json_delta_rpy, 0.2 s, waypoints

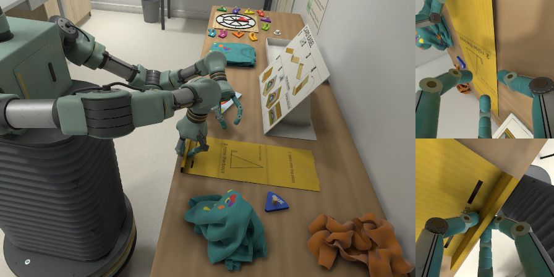R 516 17 25, -21 -1 -98, -98 -4 21, 7, tips 0 -17 146, 5 5 146, -7 6 145. L 635 164 55, 35 -76 -54, -39 41 -83, 40, tips 0 28 147, 24 -14 146, -24 -13 146. Base. Camera 654 -645 693, -8 74 -67, 98 16 7

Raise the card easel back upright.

{"right": {"position": {"x": 3.4, "y": -0.5, "z": 27.9}, "rotation": {"roll": -0.2, "pitch": 4.0, "yaw": 0.0}, "grip": 0.00, "thumb": {"thumb_x": 0.0, "thumb_y": 10.2, "thumb_z": -4.4}, "index": {"index_x": -11.8, "index_y": -9.5, "index_z": -8.9}, "middle": {"middle_x": 10.3, "middle_y": -7.8, "middle_z": -6.8}}, "left": {"position": {"x": 20.6, "y": 9.4, "z": -7.7}, "rotation": {"roll": -11.5, "pitch": 15.3, "yaw": 10.6}, "thumb": {"thumb_x": 0.0, "thumb_y": 0.3, "thumb_z": 0.3}, "index": {"index_x": 0.7, "index_y": 0.3, "index_z": 0.1}, "middle": {"middle_x": 0.0, "middle_y": -0.1, "middle_z": -0.1}}, "base": {"forward": 0.0, "left": -0.1, "turn_left": 0.0}}
